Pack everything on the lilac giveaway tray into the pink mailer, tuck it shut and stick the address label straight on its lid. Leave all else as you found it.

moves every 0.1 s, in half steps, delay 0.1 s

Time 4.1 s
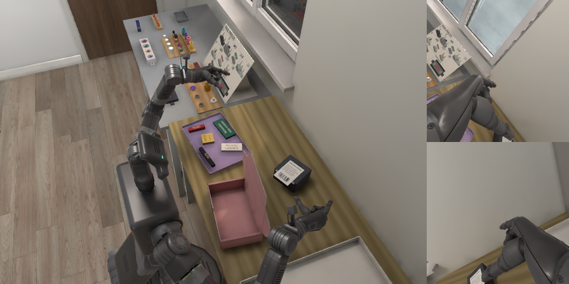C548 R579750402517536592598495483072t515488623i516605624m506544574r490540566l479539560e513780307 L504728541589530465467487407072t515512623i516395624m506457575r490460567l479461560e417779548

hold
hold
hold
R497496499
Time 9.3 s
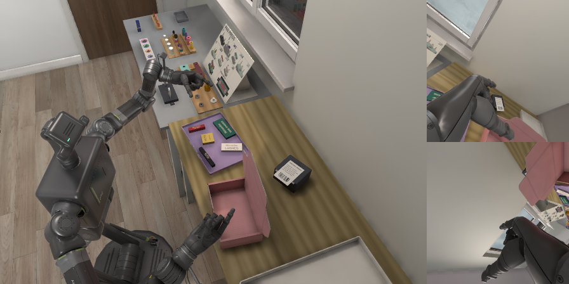C548 R501716367547415524551548571072t515488623i516605624m506544574r490540566l479539560e403785317 L480727523565530430431487429072t515512623i516395624m506457575r490460567l479461560e403778566

R572510437616472554500e529508524
R575528441614472554500e529508524
R577546446616472555500
R575564460616472555500
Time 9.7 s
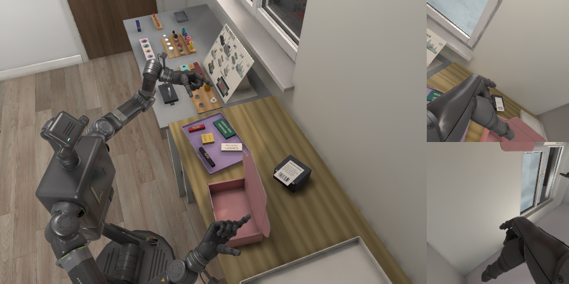C548 R517720354576440475525493596072t515488623i516605624m506544574r490540566l479539560e409787322 L480727523565530430431487429072t515512623i516395624m506457575r490460567l479461560e403778566

R573576471615472558500
R567588486610474557500e525504525
R561594498609476558500
R552600516606478557500
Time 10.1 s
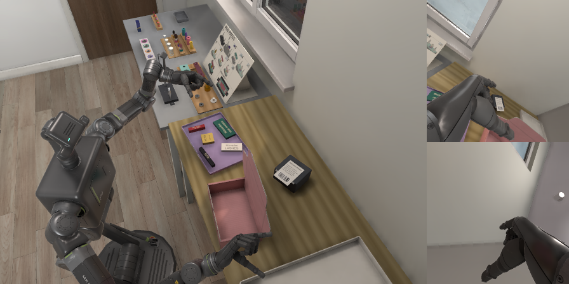C548 R533739348595501467525433570072t515488623i516605624m506544574r490540566l479539560e415787327 L480727523565530430431487429072t515512623i516395624m506457575r490460567l479461560e403778566

R543596526602482556500
R534598537598484557500
R523592543595484556500
R512586549591486556500e518500521
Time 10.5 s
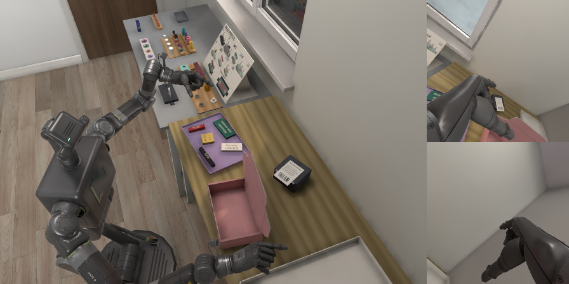C548 R542761355586551499550416520072t515488623i516605624m506544574r490540566l479539560e419788333 L480727523565530430431487429072t515512623i516395624m506457575r490460567l479461560e403778566

R504578549585490556500e517496518
R498570549578492556500e517496518
R492562549571494552500e514500516
R487552549565494548500e511500515
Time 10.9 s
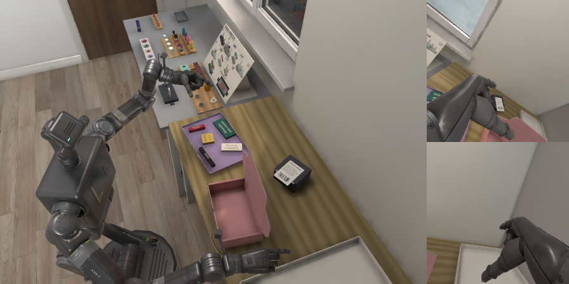C548 R542777367561569540579441481072t515488623i516605624m506544574r490540566l479539560e422788336 L480727523565530430431487429072t515512623i516395624m506457575r490460567l479461560e403778566

R484542546557496544500e511500513
R484532539550496540500e511498513
R483526536542496536500e510498511
R485518530536496530500e508498510
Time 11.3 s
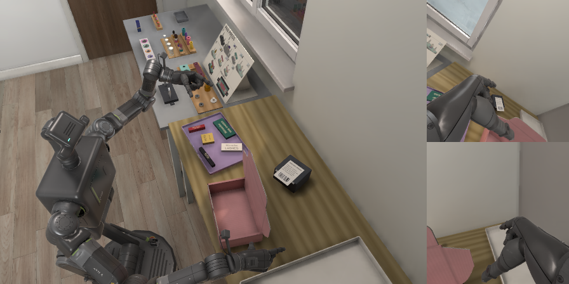C548 R538786377539563567592477468072t515488623i516605624m506544574r490540566l479539560e424788339 L480727524565530430431487429072t515512623i516395624m506457575r490460567l479461560e403778566

R486512526527496524500
R489506518518496517500
R491502511512498511500
R495500504506500506500
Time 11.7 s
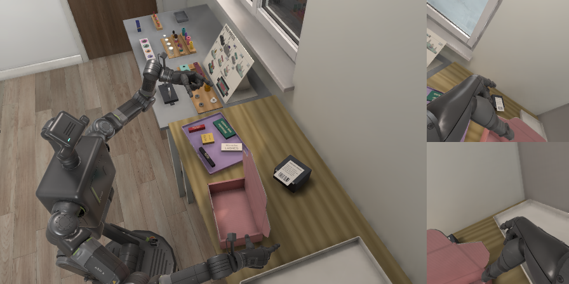C548 R536788383528556578595498468072t515488623i516605624m506544574r490540566l479539560e425788340 L480727524565530430431487429072t515512623i516395624m506457575r490460567l479461560e403778566

R496500499
hold
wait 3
R496496495
hold
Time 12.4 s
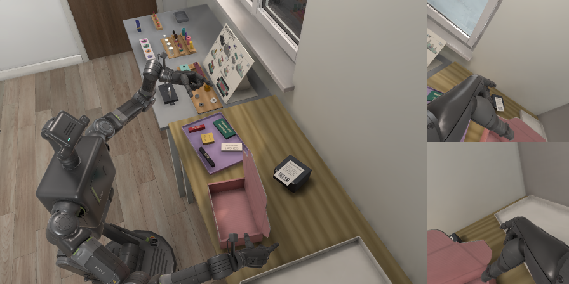C548 R535789383527555579595500468072t515488623i516605624m506544574r490540566l479539560e425788340 L480727524565530430431487429072t515512623i516395624m506457575r490460567l479461560e403778566

hold
hold
R497500499t500503501i500498501 L501514508503502501500t500497501i500502501
R497502499t500508501i500492501 L506534519508504504500t500492501i500508501
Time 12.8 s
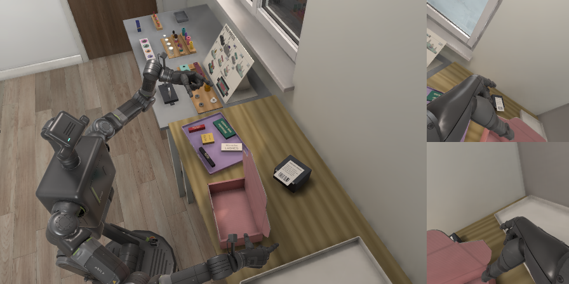C548 R535788383527555579595500468071t515488623i516605624m506544574r490540566l479539560e425788340 L480728524565530430430487429071t515512623i516395624m506457575r490460567l479461560e402779566

R497504499t500511501i500488501 L511556532511506507500t500489501i500512501
R497506499t500512500i500488500 L514572542514506510500t500494500i500510500
R497508499t500512500 L519584549517508511500t500495500
R497508499t500512500i500492499 L521588550517508511500t500496500
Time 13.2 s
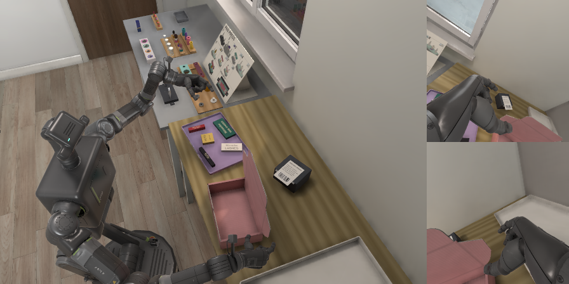C548 R535790383527555579595500468049t515503624i516590625m506544574r490540566l479539560e425789340 L483742532559540430428489432055t515502624i516408625m506457575r490460567l479461560e398787565

R497508499t500514500i500489500 L521590550517508511500t500490501i500506501m500500499r500499499l500500499
R497508499t500513500i500487500 L519592550519508513500t500498500i499500500
R497510499t500511500i500487500 L519590550519510513500
R497510499t500509500i500488500 L519590550519510513500
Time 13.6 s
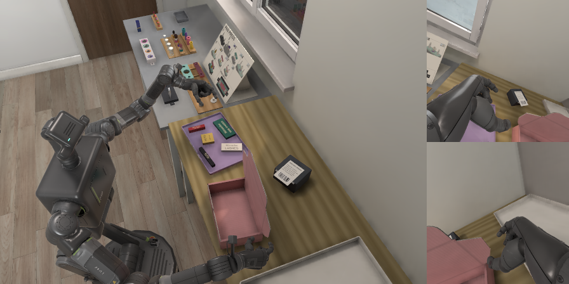C548 R535792383527555579595500468027t515518624i516576625m506544574r490540566l479539560e424790340 L487761543551553432424490435049t515497625i515410625m506457574r490459566l479461559e393795563

R497512499t500508500i500496500 L519590550517508513500l500500501
R497510499t500502500i499496500 L519588549517508511500
R497510497t500503500i499497500 L521590548518508511500
R497510497t500502499i500496499l500500499 L521590548518508511500
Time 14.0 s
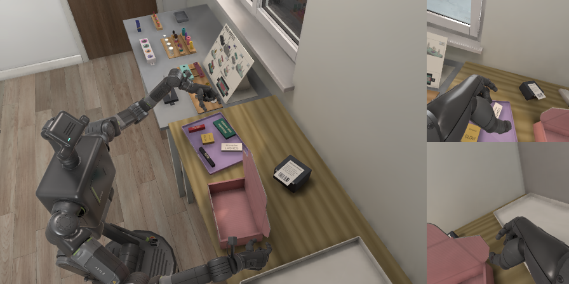C548 R535795383527555579595500468018t515524624i515570625m506544574r490540566l479539560e424791340 L491780553542564436421491439051t515498624i515408625m506457574r490459566l479461560e391798562

R497512497t501515496i502485496m500500498r500501498l500500498 L521590550519508513500
R497510499t500503500i500497500m501500500r500500499l500500499 L519590550519508513500
R497508499t501511498i501490498m500500498r500500498l500500499 L521590550518508511500
R497508499t502517494i503483494m500500497r500500497l500500498 L521590548517508511500
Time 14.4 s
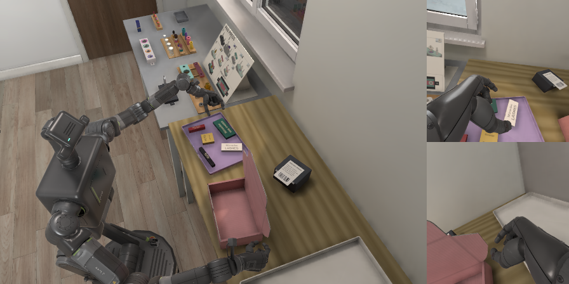C548 R535797383527555579595500468006t516532623i516562624m507543573r490540565l479539558e423792341 L495799564532575442418492443051t515498624i515408625m506457574r490459566l479461560e391798562

R497508499t499494501i499506501m500500501r500500501l500500501 L521590548517508511500
R499508498t499488503m500500502 L521588550519508513500
R499506498r500500502 L519592550519508513500
R497504499m500500501r500500501 L518588547518508511500
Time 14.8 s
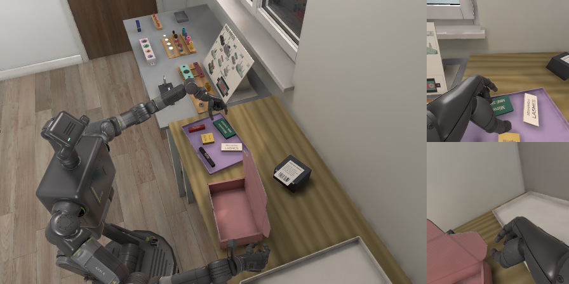C548 R535799383527555579595500468012t515528624i515566625m506544574r490540566l479539559e423793341 L500818574522584450415491448051t515498624i515408625m506457574r490459566l479461560e397797560

R497504499499500498500 L514582535513506508500
R497504497 L510572522510504505500
R497504497 L504562511
L499552503
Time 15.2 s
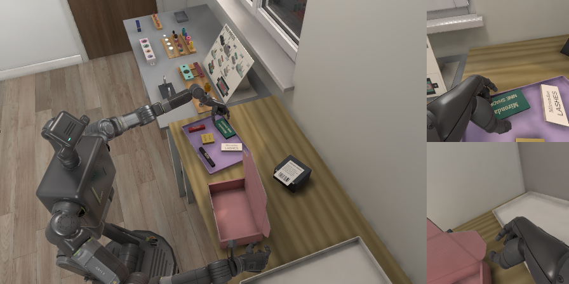C548 R535800383527555579595500468014t515526624i515567625m507543574r490540566l478539559e423794341 L502834580517588455414491450051t515498624i515408625m506457574r490459566l479461560e402799557

L497530499
R497498499 L497510497
hold
hold
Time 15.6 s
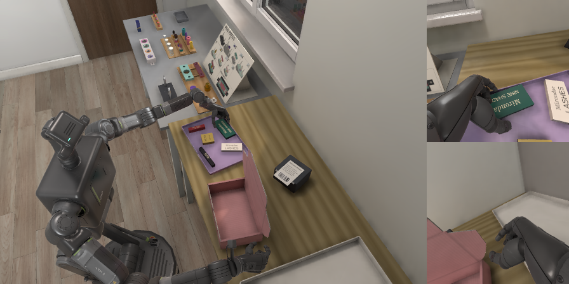C548 R535801383527555579595500468014t515526624i515567625m507543574r490540566l478539559e423794341 L502838580517588455414491450051t515498624i515408625m506457574r490459566l479461560e402800556

hold
hold
hold
L497492497
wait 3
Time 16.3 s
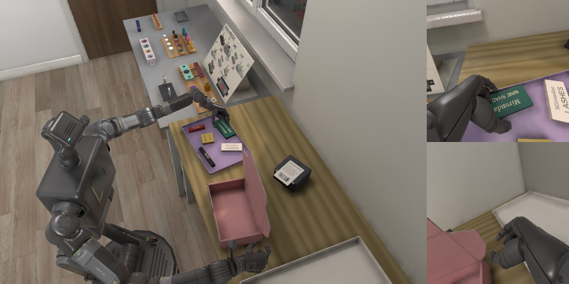C548 R535801383527555579595500468014t515526624i515567625m507543574r490540566l478539559e423794341 L502838580517588455414491450051t515498624i515408625m506457574r490459566l479461560e402800556

L504510494
L512522492
L509520490
L500506494
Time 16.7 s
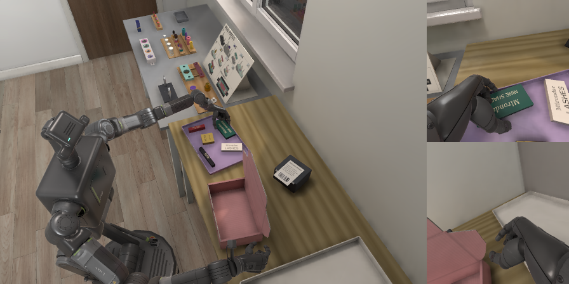C548 R535801383527555579595500468014t515526624i515567625m507543574r490540566l478539559e423794341 L504841579517588455414491450051t515498624i515409625m506457574r490459566l479461560e404801555

L487502492
L482500489
L479500488
L481498487
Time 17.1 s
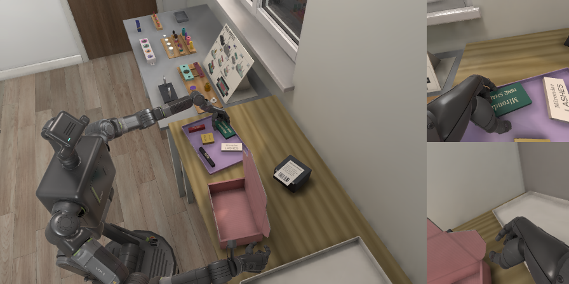C548 R535801383527555579595500468014t515526624i515567625m507543574r490540566l478539559e423794341 L501841578517588455414491450051t515498624i515407625m506457574r490459566l479461560e400802556

L481498487
L481496487i500502501
L487492492
L495490498
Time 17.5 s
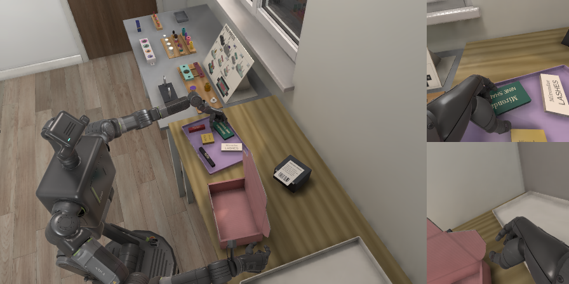C548 R535801383527555579595500468014t515526624i515567625m507543574r490540566l478539559e423794341 L498841576517588456414491450051t515498624i515407626m506457574r490459566l479461560e396803557

L503492501503500497500i501503500
L508496504506500492500i501501500
L508498504507500489500i500499500
L508500504507500489500
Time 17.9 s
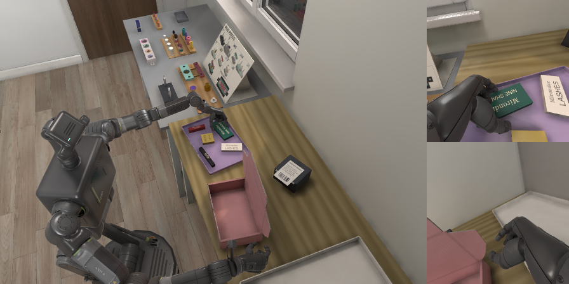C548 R535801383527555579595500468014t515526624i515567625m507543574r490540566l478539559e423794341 L500841577521588458414496450050t515498624i516409626m506457574r490459566l479461560e396804556

L503498501504500492500
hold
hold
hold
L504500499500498500500
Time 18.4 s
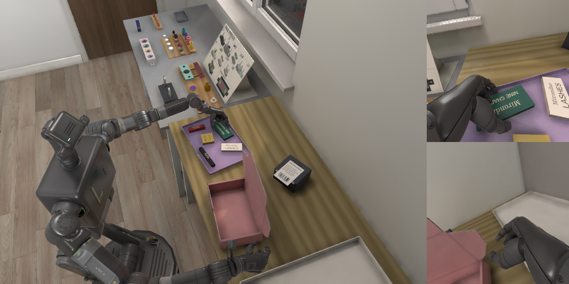C548 R535801383527555579595500468014t515526624i515567625m507543574r490540566l478539559e423794341 L500841577524588459414500450051t515498624i515408626m506457574r490459566l479461560e395805556

L508502499500494500500
L506506500
L502512499
L497516499
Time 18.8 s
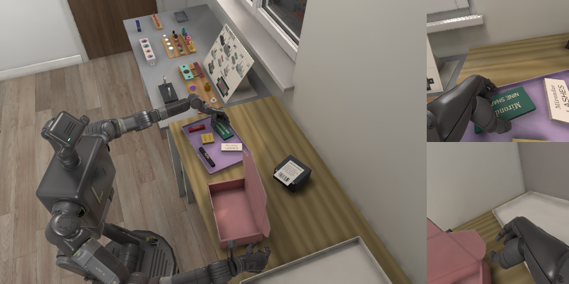C548 R535801383527555579595500468014t515526624i515567625m507543574r490540566l478539559e423794341 L502843578525588460415500447051t515498624i515408626m506457574r490459566l479461560e396805555

L497516497
L497508499
hold
hold
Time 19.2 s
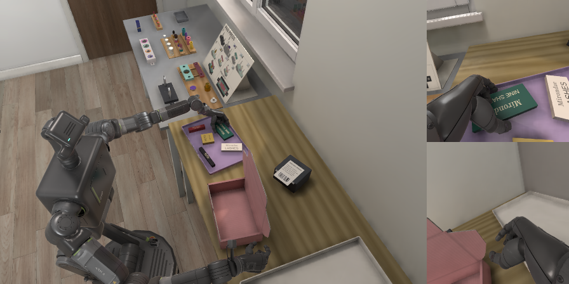C548 R535801383527555579595500468014t515526624i515567625m507543574r490540566l478539559e423794341 L502845578525588460415500447051t515498624i515408626m506457574r490459566l479461560e397806554

hold
Lt500494500i500503499
L500496500t500489500i500509499
Lt500495500i500510500
Lt500502500i500506500
Lt500497500l500500499
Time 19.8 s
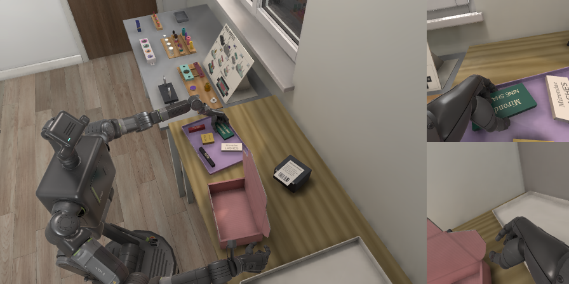C548 R535801383527555579595500468014t515526624i515567625m507543574r490540566l478539559e423794341 L502845578525588460415500447042t515493624i515415625m506457574r490459566l479461560e397806554

Lt500488500i501507500m500500498r500500498l500500498
Lt500481499i501512500m500500497r500500497l501500497
Li501513499m500500497
Li501515499m500500497r500500497l501499497
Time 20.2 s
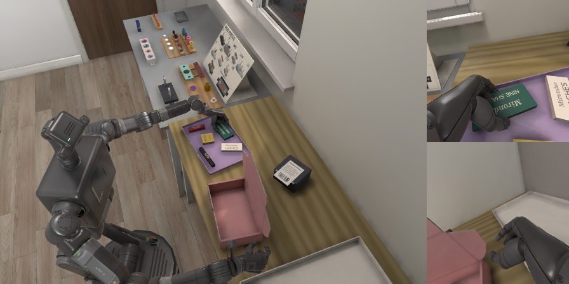C548 R535801383527555579595500468014t515526624i515567625m507543574r490540566l478539559e423794341 L502845578525588460415500447040t515491625i515415626m506457572r490459563l479461558e397806554

Li501516499m501500497r500500497
Lt502485499m501500497l500500498
L497480499m500500497r500500497l500500498
L497452499
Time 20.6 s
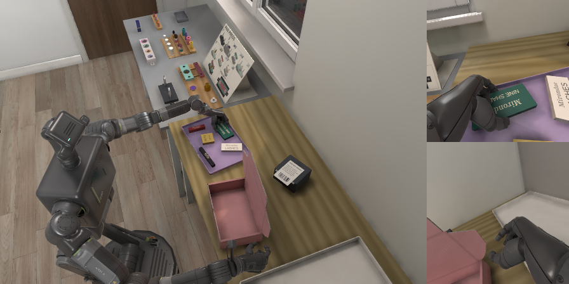C548 R535801383527555579595500468014t515526624i515567625m507543574r490540566l478539559e423794341 L502845578524588460415499447040t515491625i515416626m507456567r490460560l479460555e397806555

L499430498t501485499m500500497r500499497l500499498
L499426498
L497444497
L497468499m500499498r499499498l500499498
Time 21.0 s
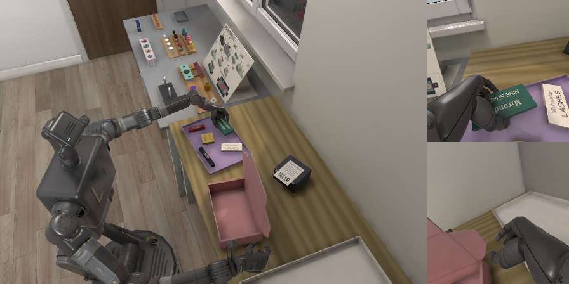C548 R535801383527555579595500468014t515526624i515567625m507543574r490540566l478539559e423794341 L502832578525588460415500447040t515491625i515416626m507456565r491459557l479459553e396802558

hold
hold
hold
L498492475
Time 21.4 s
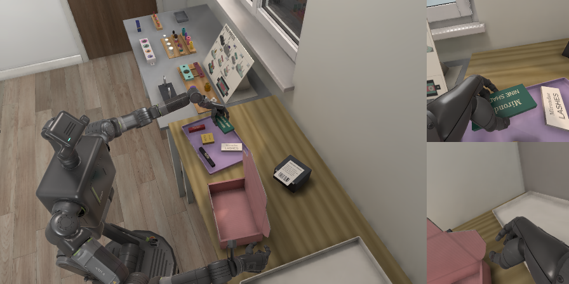C548 R535801383527555579595500468014t515526624i515567625m507543574r490540566l478539559e423794341 L502832578524588460415500447040t515491625i515416626m507455563r490458556l478458551e397802558

L500488451500504500500
L503484421500506500500
L504482401499508498500
L504482387499508498500
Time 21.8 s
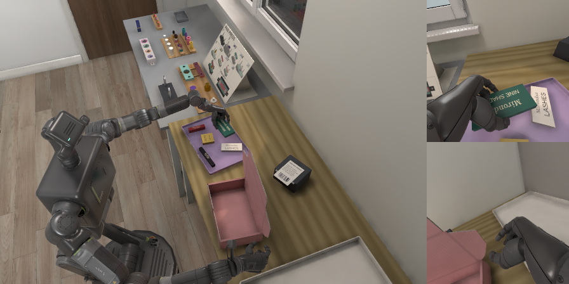C548 R535801383527555579595500468014t515526624i515567625m507543574r490540566l478539559e423794341 L503829565523588459413500450040t515491625i515416626m507455563r490458556l478458551e395804556

L505480386499508498500
L505480386500508500500
L505480386500508500500
L505480386498508501500
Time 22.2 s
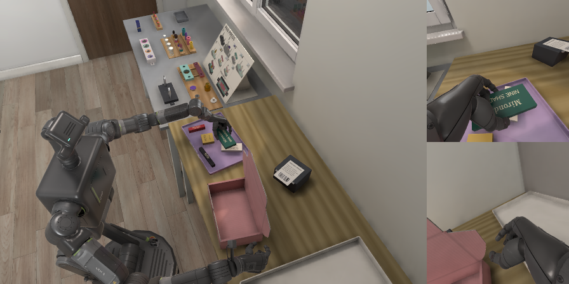C548 R535801383527555579595500468014t515526624i515567625m507543574r490540566l478539559e423794341 L504826542522588458411500455040t515491625i515416626m507455563r490458556l478458551e397808553

L505478386497508499500
L503480385499508498500
L503480385499510498500
L503484385500510500500
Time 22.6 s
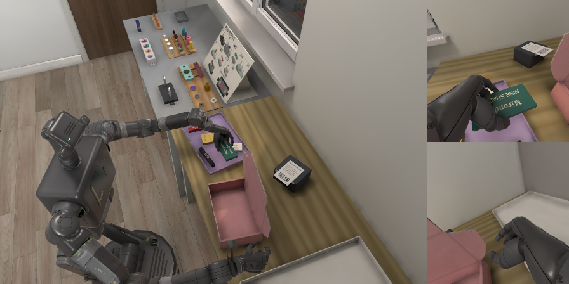C548 R535801383527555579595500468014t515526624i515567625m507543574r490540566l478539559e423794341 L506823520520588456409501460040t515491625i515416626m507455563r490458556l478458551e402812546

L505484386498508501500
L505486384498508501500
L503488385497508499500
L501490386499508498500
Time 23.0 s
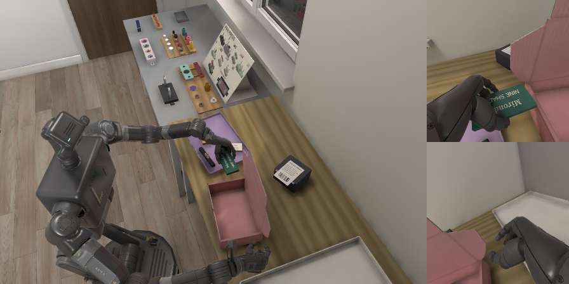C548 R535801383527555579595500468014t515526624i515567625m507543574r490540566l478539559e423794341 L507821497517587454406500465040t515491625i515416626m507455563r490458556l478458551e410815537

L502490387499508498500
L502492387500508500500
L502494387500508500500
L502496387500508500500
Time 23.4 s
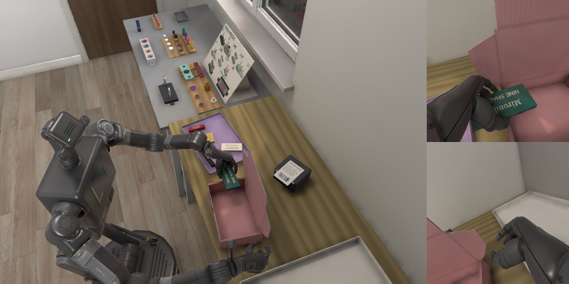C548 R535801383527555579595500468014t515526624i515567625m507543574r490540566l478539559e423794341 L508820474515587454405500470040t515491625i515416626m507455563r490458556l478458551e417817525

L500496388499508498500e534500438
L499498386499508498500e531498437
L499496386497508499500
L500498388497508499500
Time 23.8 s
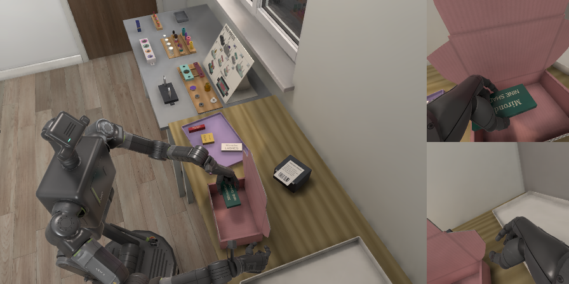C548 R535801383527555579595500468014t515526624i515567625m507543574r490540566l478539559e423794341 L508820452513587453403501475040t515491625i515416626m507455563r490458556l478458551e423817512

L500502390499508498500e530486439
L501522404500508500500e528480465
L500546426e519482487
L499572460e499502498
